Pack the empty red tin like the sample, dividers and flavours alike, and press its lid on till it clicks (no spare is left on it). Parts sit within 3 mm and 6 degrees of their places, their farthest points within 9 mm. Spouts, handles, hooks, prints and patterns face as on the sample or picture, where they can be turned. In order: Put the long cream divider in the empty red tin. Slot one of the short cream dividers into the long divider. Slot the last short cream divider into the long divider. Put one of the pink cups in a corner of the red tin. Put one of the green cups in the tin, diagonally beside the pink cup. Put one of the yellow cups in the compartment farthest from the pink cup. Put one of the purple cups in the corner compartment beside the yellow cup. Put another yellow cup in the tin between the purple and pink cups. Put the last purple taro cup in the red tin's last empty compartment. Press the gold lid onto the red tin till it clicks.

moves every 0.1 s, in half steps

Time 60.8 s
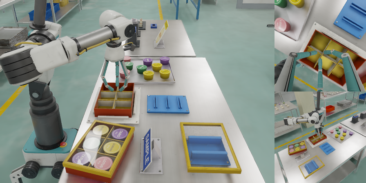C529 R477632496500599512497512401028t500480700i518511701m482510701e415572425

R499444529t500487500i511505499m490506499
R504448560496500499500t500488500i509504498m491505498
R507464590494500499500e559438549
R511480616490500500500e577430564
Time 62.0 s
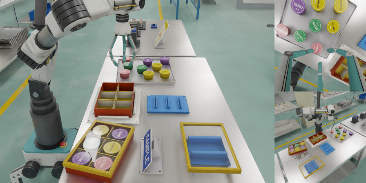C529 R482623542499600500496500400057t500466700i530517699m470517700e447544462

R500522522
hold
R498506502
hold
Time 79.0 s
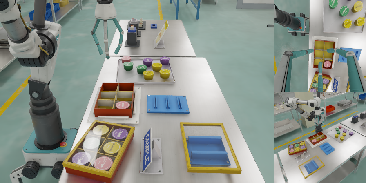C529 R469596503500600500588500453056t500466700i530517699m471517699e396526452

hold
hold
B500503501
B502511504
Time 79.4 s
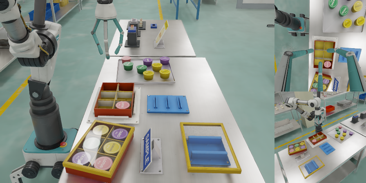C529 R469596503500600500588500453056t500466700i530517699m471517699e396525452

B503524508
B505538513
B506550517
B507558520
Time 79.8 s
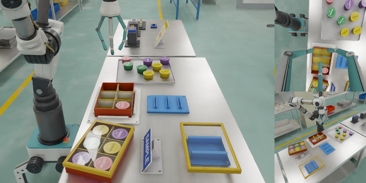C529 R473596520500600501590500456056t500466700i530517699m471517699e402524469

B507563521
B507565522
B508564523
B507561522
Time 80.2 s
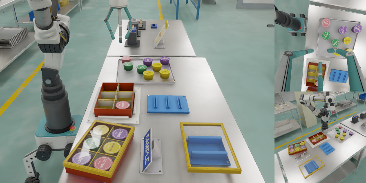C529 R479596556500600500592500462056t500466700i530517699m471517699e411525498

B507556520
R497498494500500500500 B506548517
R497498494 B505537513
B503525509
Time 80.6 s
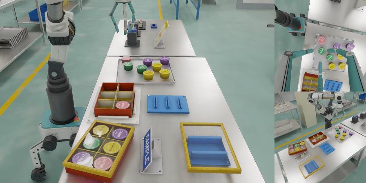C529 R482596583500600500594500466056t500466700i530517699m471517699e417526520

B501512505
hold
hold
hold
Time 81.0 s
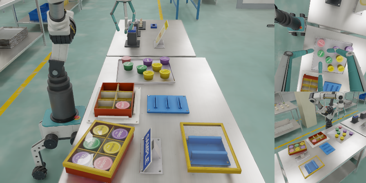C529 R482596586500600500594500467056t500466700i530517699m471517699e418526522

hold
hold
hold
hold
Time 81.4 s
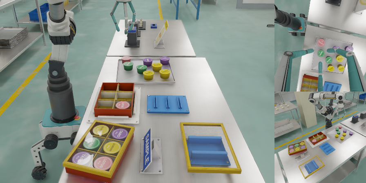C529 R483596585500600500594500467056t500466700i530517699m471517699e418525523

hold
hold
R499506496
R501516492e515524477
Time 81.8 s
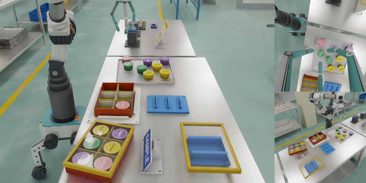C529 R483596586500600500594500467056t500466700i530517699m471517699e418525523

R501530484500506500500e523536466
R505538479500514500500e518536465
R504538477500528500500e508524474
R503532481500538500500
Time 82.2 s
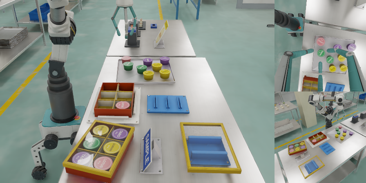C529 R484602582500600500592500460056t500466700i530517699m471517699e420530518

R501528484500544500500
R502528486500546500500
R502528486500546498500
R502528486500546498500e500512488
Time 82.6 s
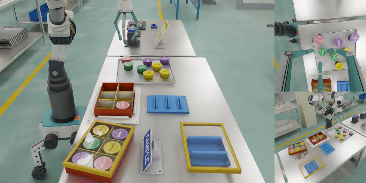C529 R484608579500600500578501438056t500466700i530517699m471517699e419530518

R502528486498546498500e507520481
R503528483500546500500
R503528483500546500500
R502528486500546500500
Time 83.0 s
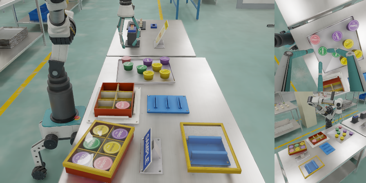C529 R485613576500600500558500419056t500466700i530517699m471517699e419533515

R502528486500546500500
R502528488500546500500
R502528486500546500500
R502528486500544500500e503510491
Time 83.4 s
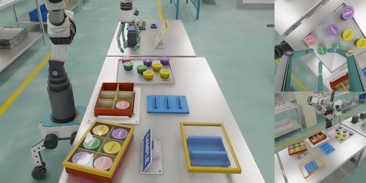C529 R486618573500600500534501406056t500466700i530517699m471517699e418532516

R502532488500536498500e511524480
R502538488500526498500e515530477
R500536490
R497530496498506500500
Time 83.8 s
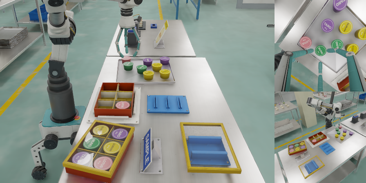C529 R486624571500600500517500401056t500466700i530517699m471517699e419535513

R498516500
hold
hold
hold
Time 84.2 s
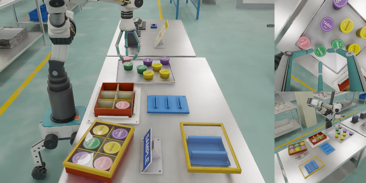C529 R487627570500600500516500401056t500466700i530517699m471517699e420536513

hold
R498498502
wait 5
R498498502
hold
hold
R498504502
R498514502
R498528502
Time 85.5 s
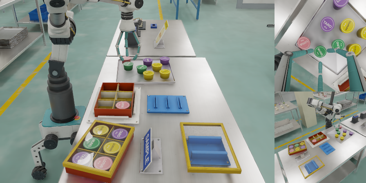C529 R487628570500600500516500401056t500466700i530517699m471517699e421536513

R498538502
R496536503
R496528503
R498514502
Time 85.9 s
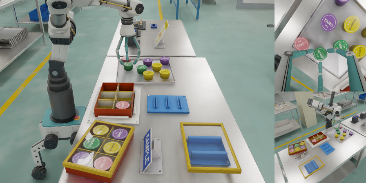C529 R487635571500600500516500401056t500466700i530517699m471517699e423537512

hold
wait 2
Rt500503500i498499500m502499500
Rt500505500i496498500m503497500
Rt500505500m504497500
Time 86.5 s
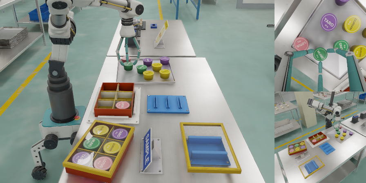C529 R487635571500600500516500401052t500469700i528516699m472516699e423537512

Rt500505500i496497500m504498500
Rt500505500i496497500m504498500
Rt500500499
Rt500498500i496498500m504498500
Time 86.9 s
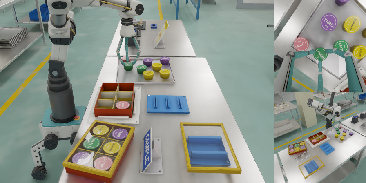C529 R487635571500600500516500401043t500473700i525514699m475514699e423537512

Rt500501500i499500500m501500500
Rt500507499i494497498m506497498
Rt500511498i488494497m511494497
Rt500511497i485492496m515492496
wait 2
R498488500
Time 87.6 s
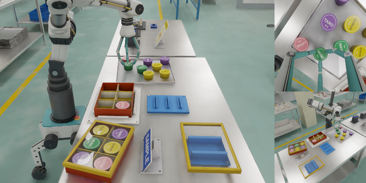C529 R487635571500600500516500401042t500475699i524514699m475514699e423537512

R498474500
R498446500
R495424495502498500500
R492418473500494500500
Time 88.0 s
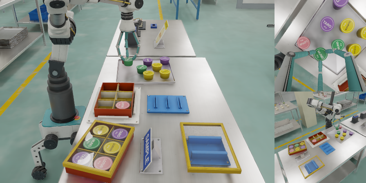C529 R487628570500600500517500401042t500475699i524514699m475514699e421536512

R485428446500490500500
R479450412500488500500
R473472387500488500500e436574433
R471488371500486500500e434588432
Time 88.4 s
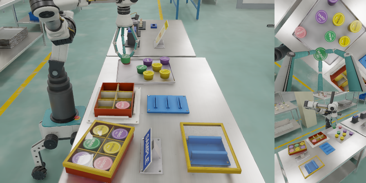C529 R484618558500600501523501403042t500475699i524514699m475514699e411544504

R470494367498486500500e433590438
R470496367498484500500e437586448
R468496367496486501500e437574462
R468496365496486501500e435554476
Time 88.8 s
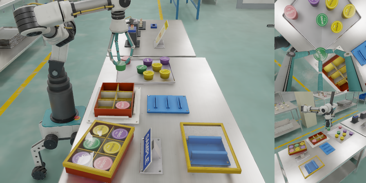C529 R478618532501600501532501405042t500475699i524514699m475514699e399559495

R468496365496486501500e435538486
R470496365498486500500e438524494
R468496365498484500500
R468496365498486500500
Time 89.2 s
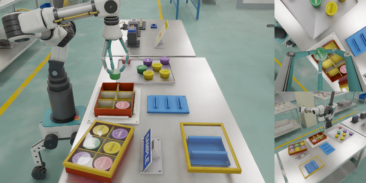C529 R474618511501600501539501408042t500475699i524514699m475515699e388564493

R468498367496486501500e458484513
R472504379496488501500e468478515
R475516399498490500500
R483536434498494500500
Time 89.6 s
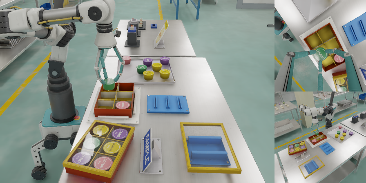C529 R469620488500600501546501411042t500475699i524514699m475515699e381562495

R490554463
R496554488
R498542498
R498528502
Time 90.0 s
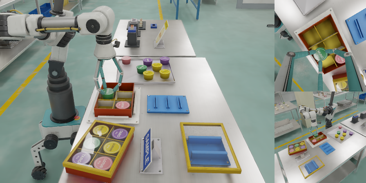C529 R468629485500600500547500412042t500475699i524514699m475515699e379564495

R498518502
R498510502
hold
hold
